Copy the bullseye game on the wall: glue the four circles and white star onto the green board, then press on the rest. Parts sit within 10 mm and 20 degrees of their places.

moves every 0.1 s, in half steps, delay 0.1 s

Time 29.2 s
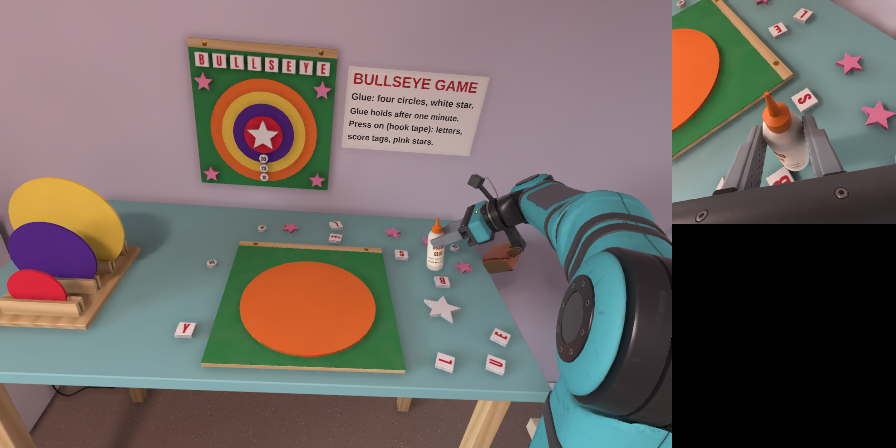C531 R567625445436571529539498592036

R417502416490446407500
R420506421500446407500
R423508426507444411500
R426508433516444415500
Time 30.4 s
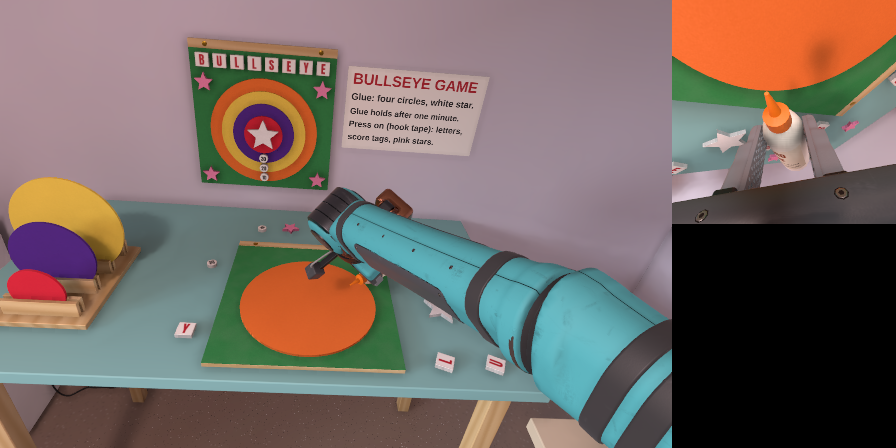C531 R527628413534578553429484569036

R396512444553414451500
R400518445550418456500
R418524455539432468500
R444526468526452479500
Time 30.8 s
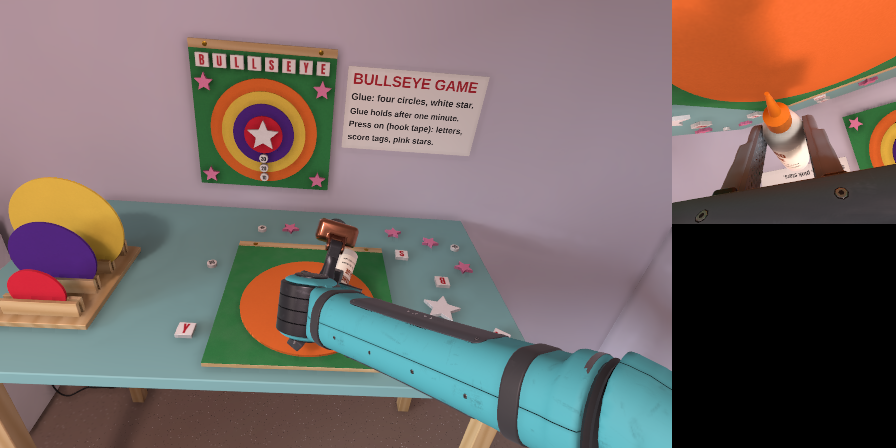C531 R510631404519549585403494525036

R470520480514472491500
R488512491
hold
hold
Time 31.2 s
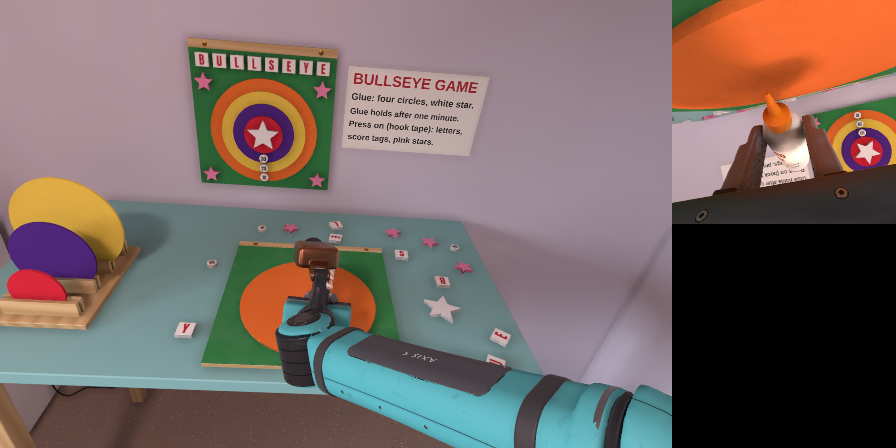C531 R505634401507540591400499508036

hold
R502510500500502498500
R502520500
R502526500
R500522500
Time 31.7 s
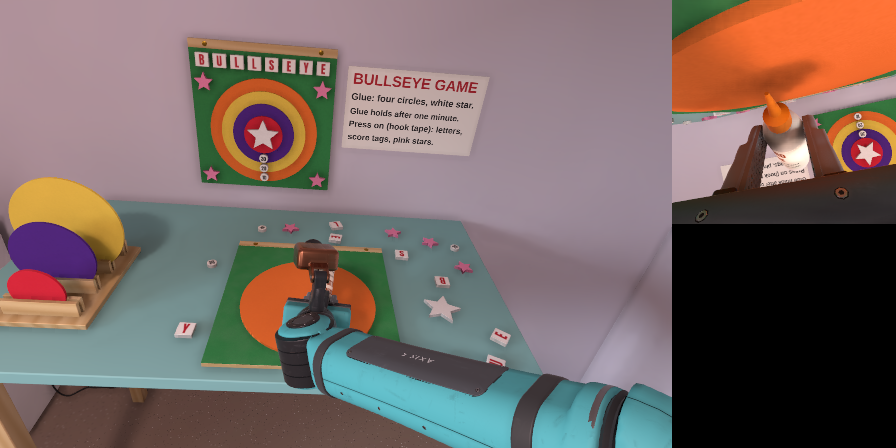C531 R505636401507540591400500508036

R490512500
R480506499
R467502500
R463500501
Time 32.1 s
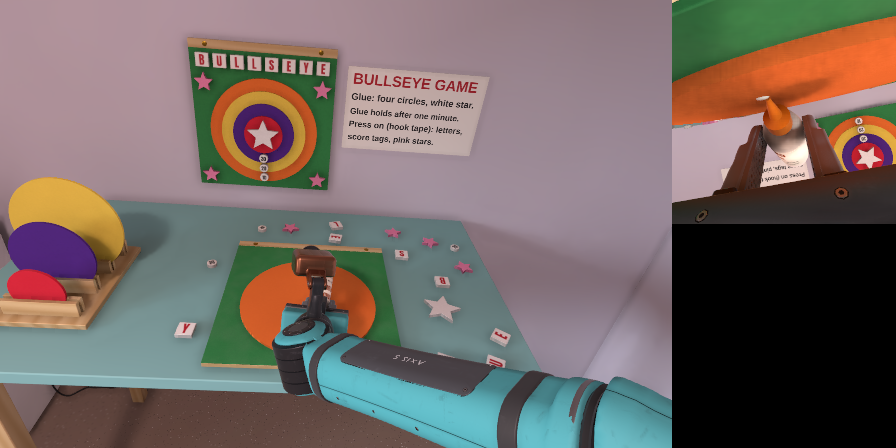C531 R504639402508540591400500508036

R458498502
R458498502
R460498503
R465498502
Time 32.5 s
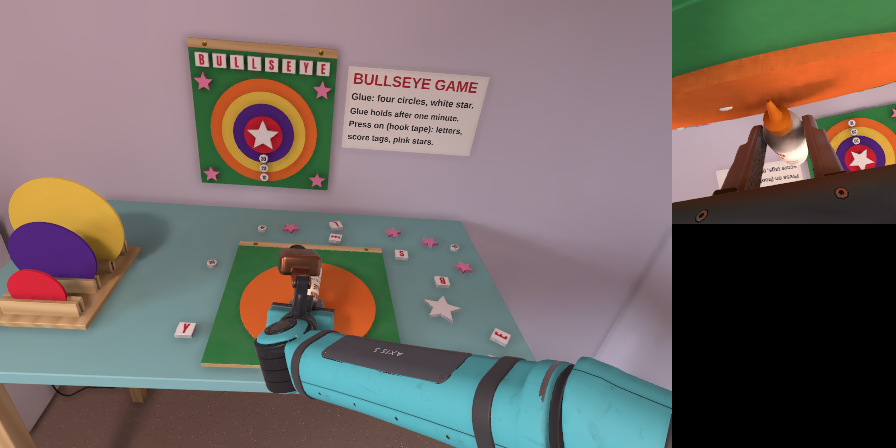C531 R497639402508540591400500508036

R475498500
hold
hold
hold
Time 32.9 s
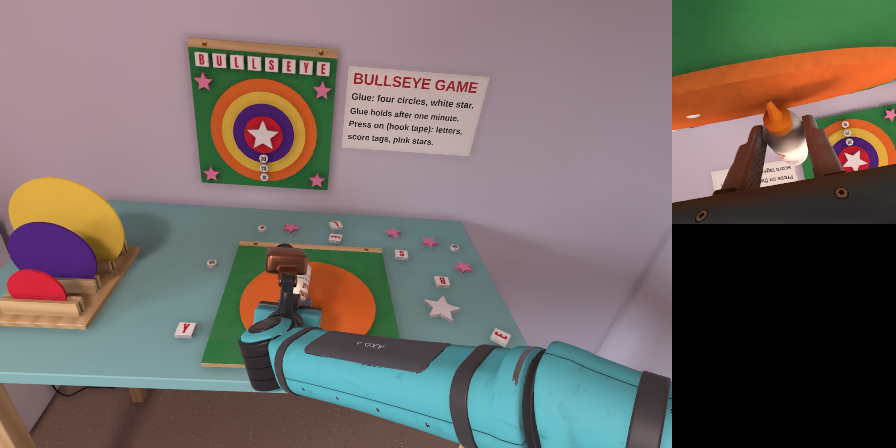C531 R492639403508540591400500508036

R502480499
R506464499
R523444497500492500500
R546438499500484500500
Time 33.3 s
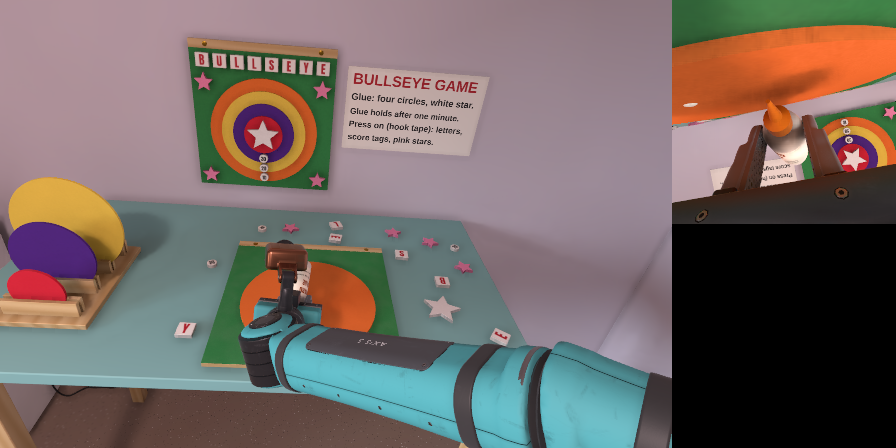C531 R493636403508540591400500508036

R566454498502476500500
R575480496504474501500
R561510496504478501500
R538526495502486499500
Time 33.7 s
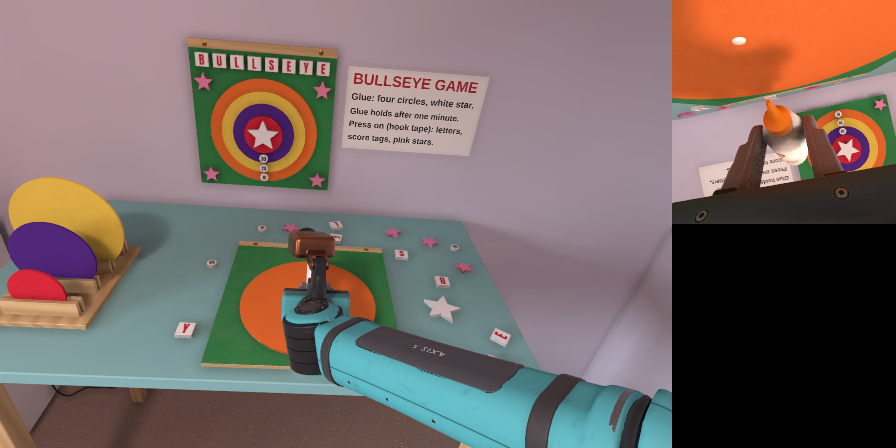C531 R503630403496540592400500495036

R517524498
hold
hold
hold
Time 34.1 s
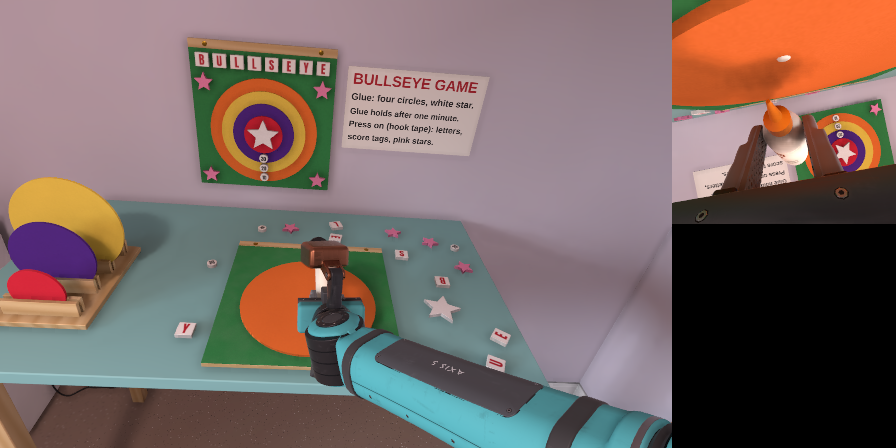C531 R506634403492539592400501491036

hold
R499506498
R499516498
R499524498
R499524498
R499518498500500502500
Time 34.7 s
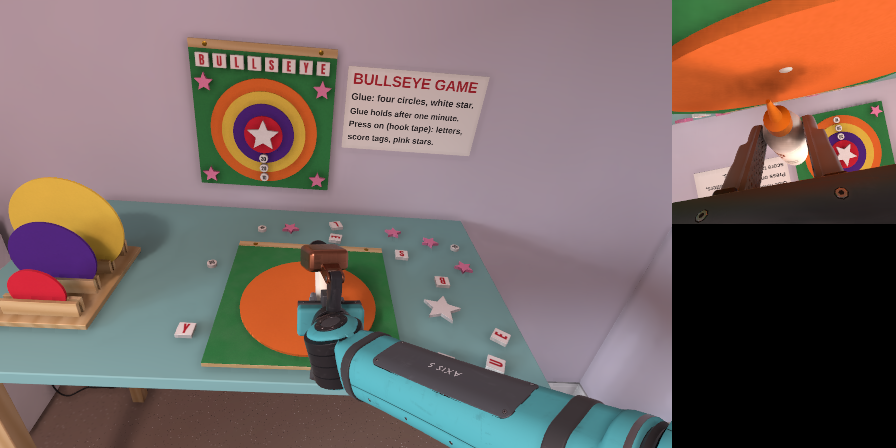C531 R506636403492539592400501491036

R497512497
R488506497
R479502495
R468500494
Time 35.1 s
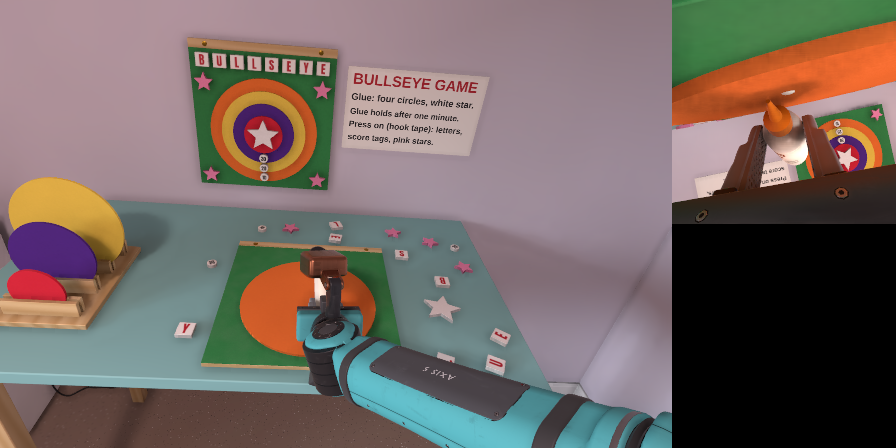C531 R506639402492539592400500491036

R460498494
R458498496
R458498496
R460498494
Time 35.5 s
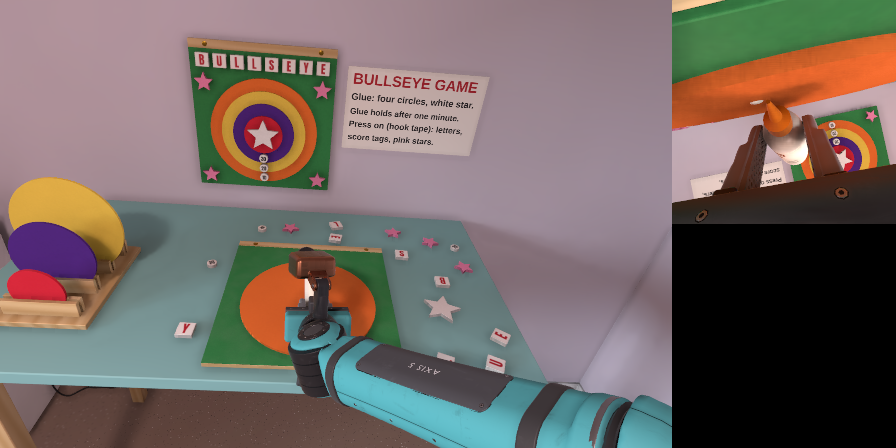C531 R500639402492539592400500491036

R465498493
R477498494
hold
hold
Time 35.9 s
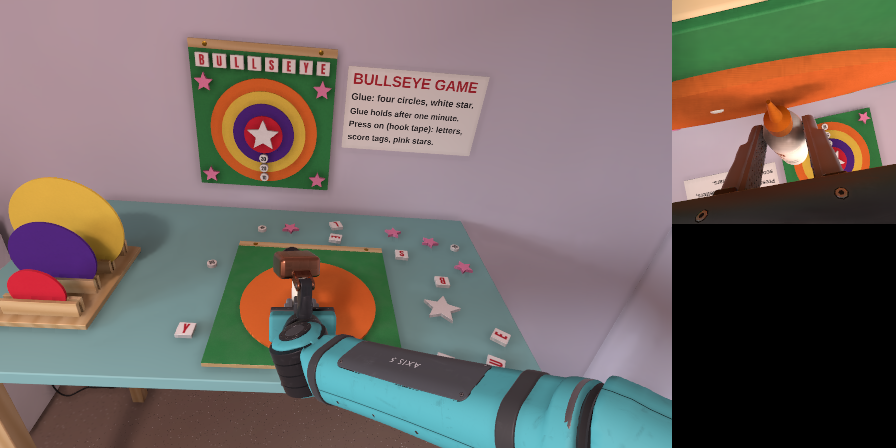C531 R494639401492540592400500491035

hold
R500484500
R503472505501504502500
R510460525499522506500
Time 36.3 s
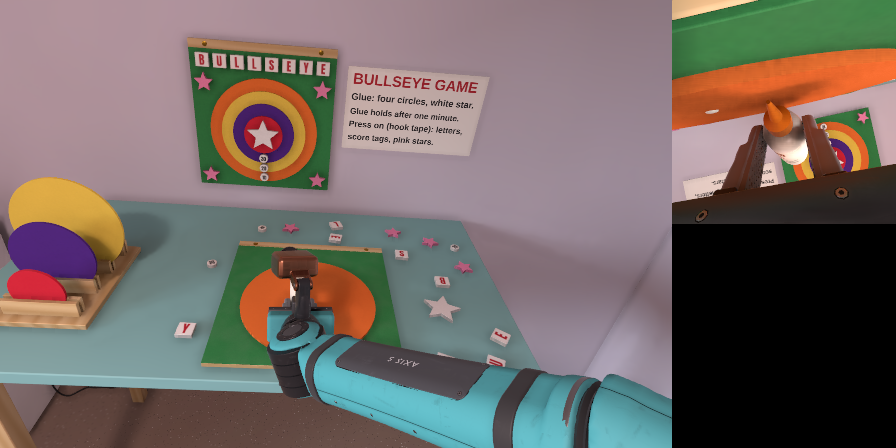C531 R494638401492539592400500491035

R521458550497542514500
R532466582491570520500
R541476604487590528500
R548486617483604529500
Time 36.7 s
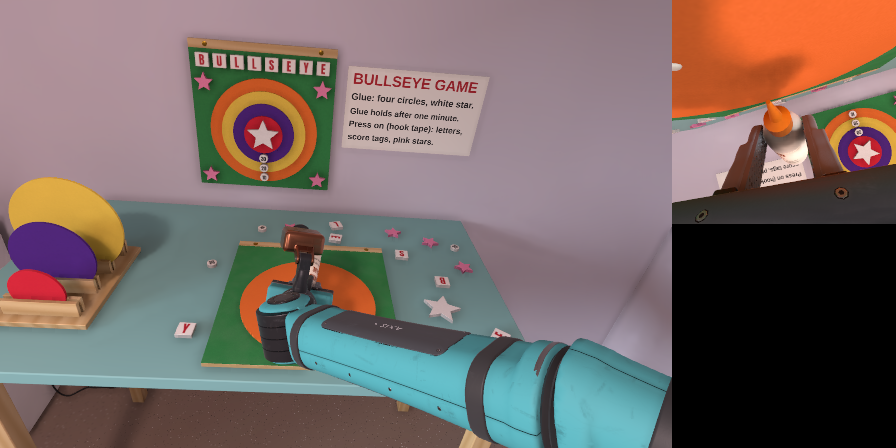C531 R497632410511543590402491516035

R549496621481610528500
R549502621477610527500
R547506619473610526500
R544512618470608523500
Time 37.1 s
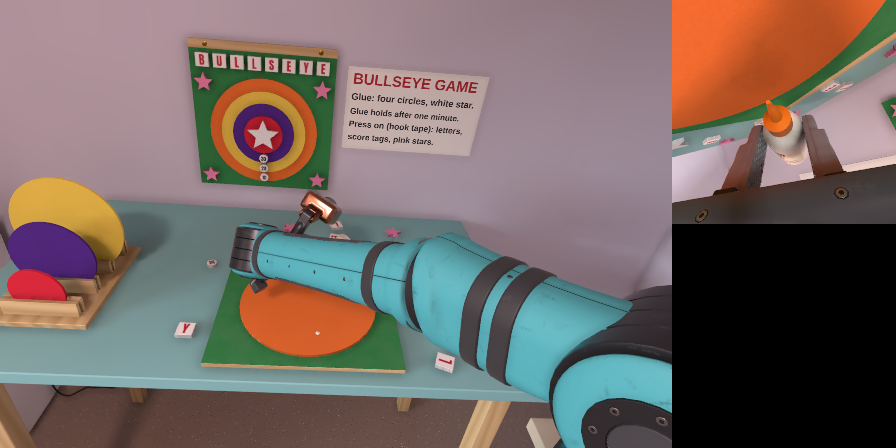C531 R505632430551558564431482570035

R541518613466602523500
R533528601467590519500
R525534584470572515500
R517536556479548509500
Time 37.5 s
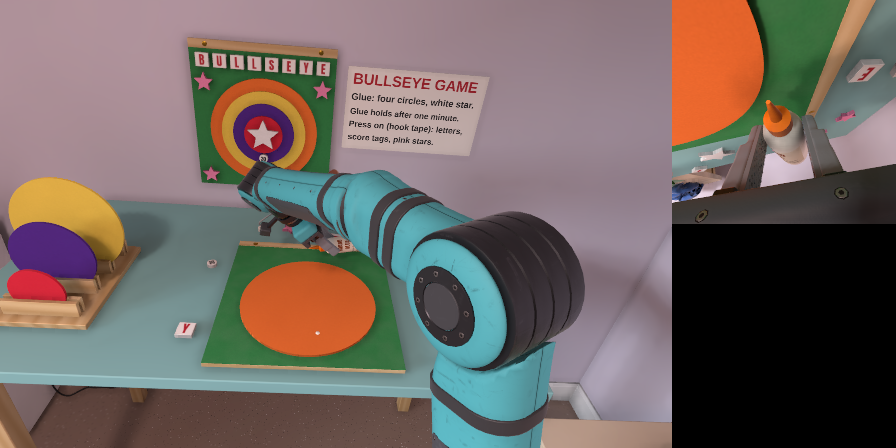C531 R511636449565574517482493598035

R509536529488526505500
R504530507496510501500
R502520500
R500512498
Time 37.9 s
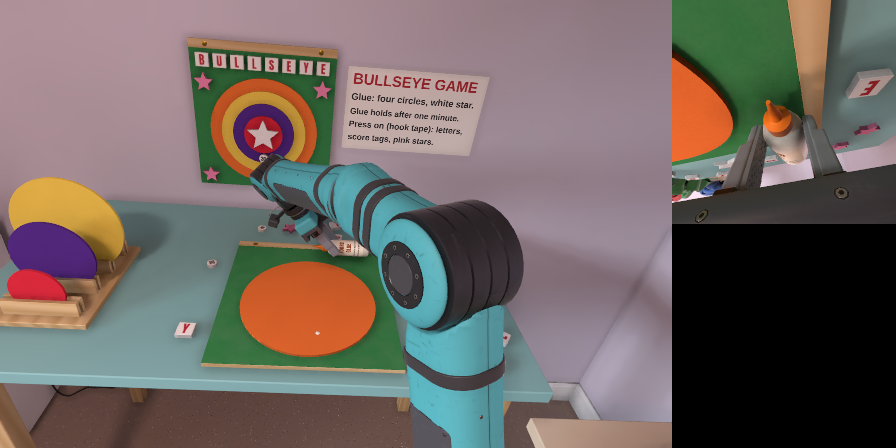C531 R513642454565576501498500600035

hold
hold
R502502499500500500516
hold
hold
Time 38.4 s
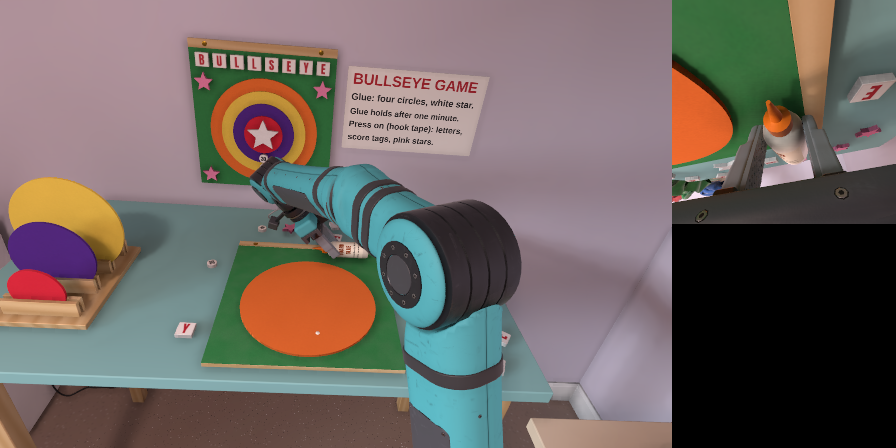C531 R513643454565576501498500600043

hold
R500496498500500502500
R499498498498500508500
R497498497498500518500
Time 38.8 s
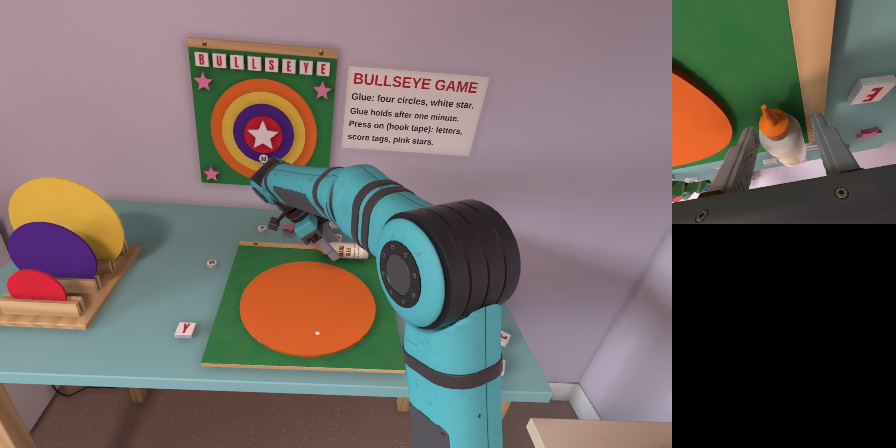C531 R513643454565576501498500600051

R495500497498500534500
R492500498498500551500
R492500498500500551500
R492498498502500544500
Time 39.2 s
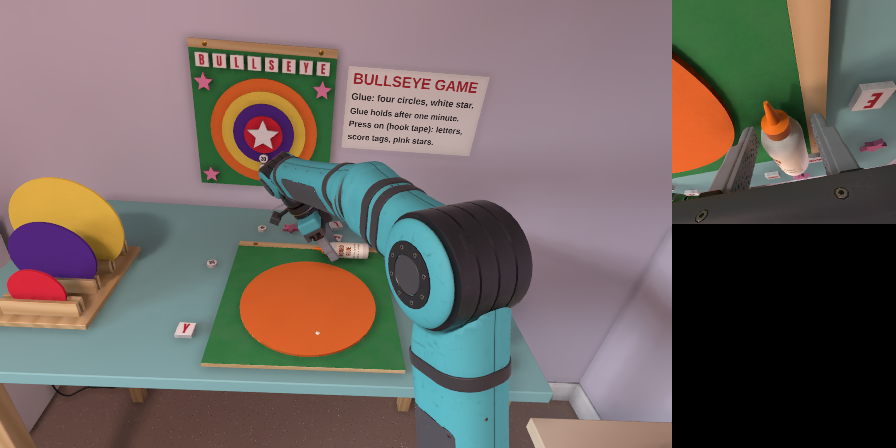C531 R512644454552585500498501600051

R494498499502500527500
R497496497501500513460
R500498498501500504460
R500498498502500500460
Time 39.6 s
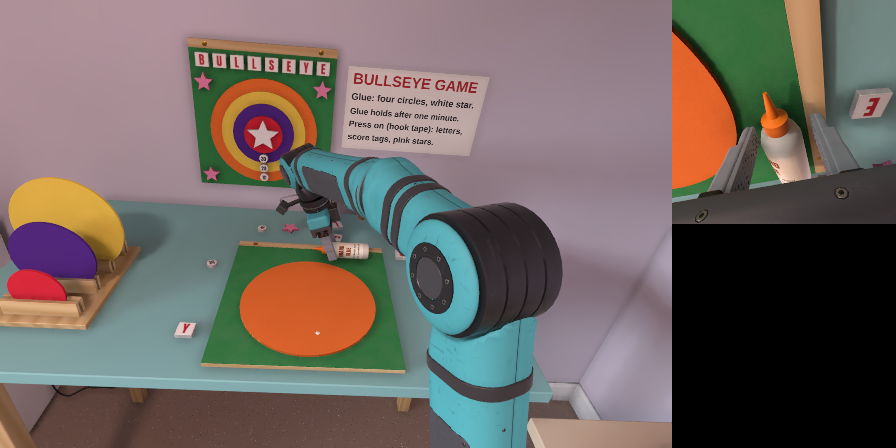C531 R511644454535594500498500600048

R500498498500500500490
R500498498500500500490
R502498499500500500490
hold
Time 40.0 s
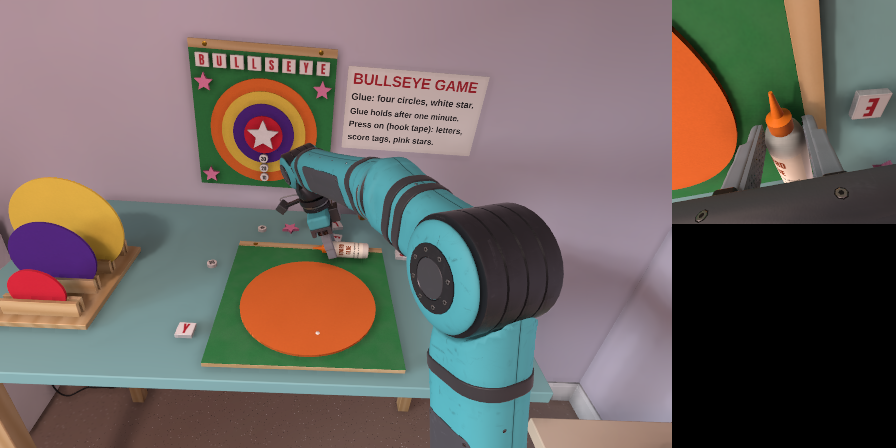C531 R511644454535594500498500600036

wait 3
R500484498
R501468494500500498500
R503446478502492490500
R505434454507480481500
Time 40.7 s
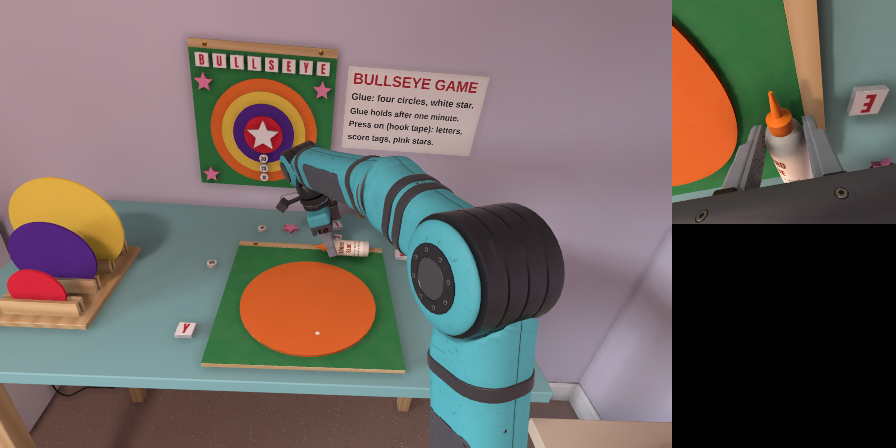C531 R511642454535594500498500600036

R508434417513462464500
R512440383521444447500
R511454361526430436500
R509466352529424433500
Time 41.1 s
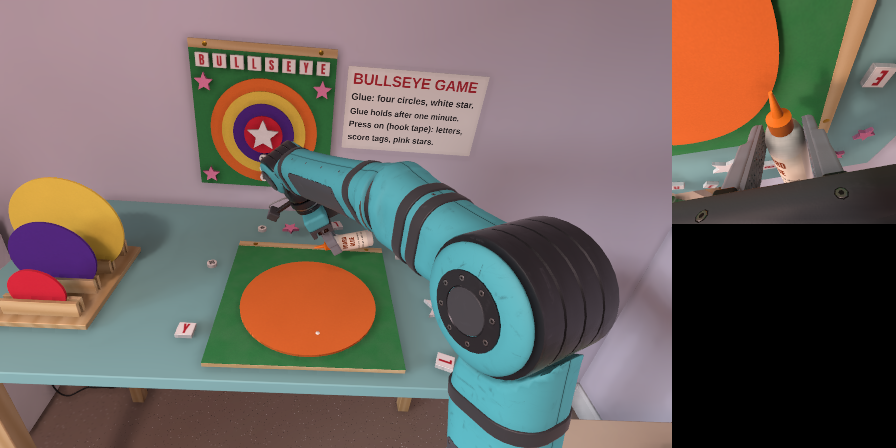C531 R512632441552584517475495597036

R507484362527426439500
R503500377523432446500
R501514412515450463500
R501522445510468478500
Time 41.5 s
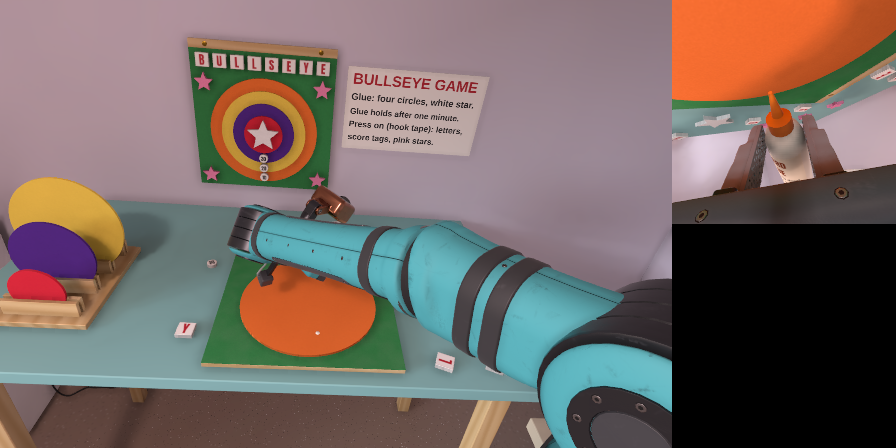C531 R513630419562558553437497577036

R500520473
R501510488503494497500
hold
hold
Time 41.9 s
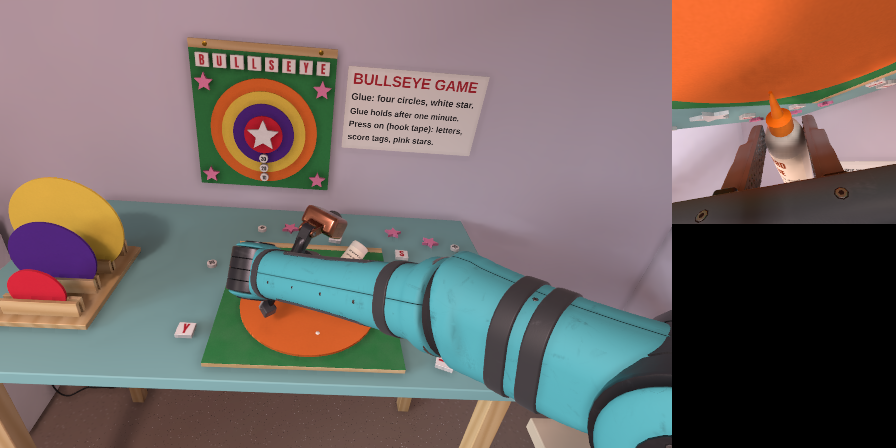C531 R513633414560552561429500571036

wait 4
R503498497
hold
hold
R501508496500500498500
R499518496
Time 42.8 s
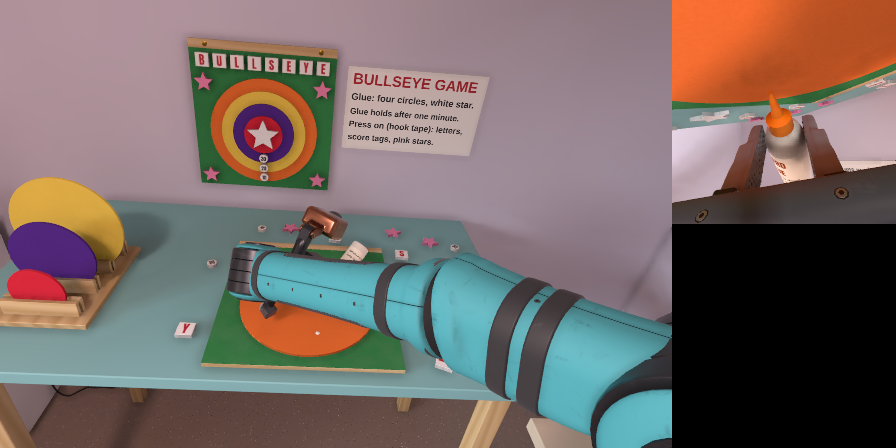C531 R513633414560552561429500571036

R497526495
R497526495
R498520493
R497514495
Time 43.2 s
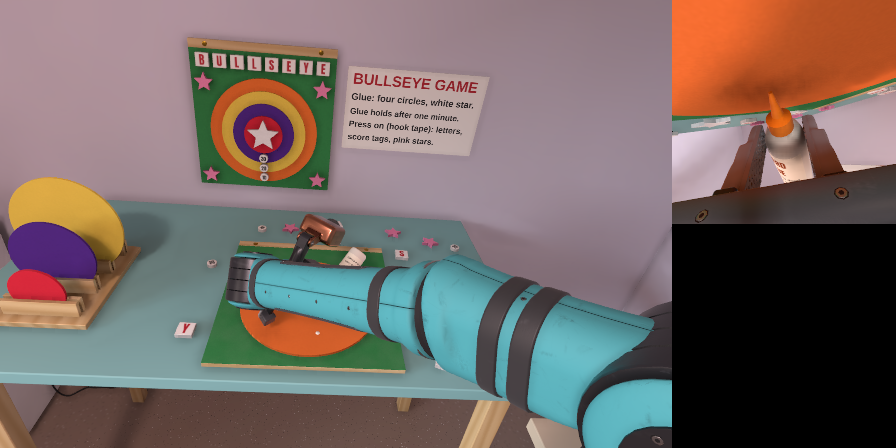C531 R512637413561551561429500571036

R491508502
R485502513
R478500521
R475498527
